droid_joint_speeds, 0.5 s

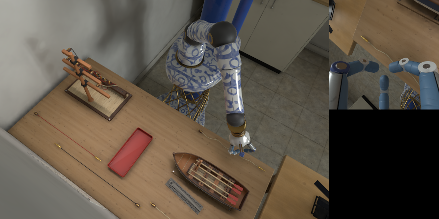R joints -42 41 11 102 31 21 111, 359 476 106, -1 45 -89, 1 -89 -45, 21, tips 0 -19 132, 16 9 132, -16 10 132. Torso joints 591. Base. Camera 884 313 1152, -42 -22 -88, -55 83 6

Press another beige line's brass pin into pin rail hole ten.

[-0.41, 0.34, -0.22, -0.53, -0.04, 0.11, 0.31, 0.85, 0.000, 0.000, 0.000, 0.000, 0.000, 0.000, 0.000, 0.000, 0.000, 0.000, 0.000, 0.000, 0.000]
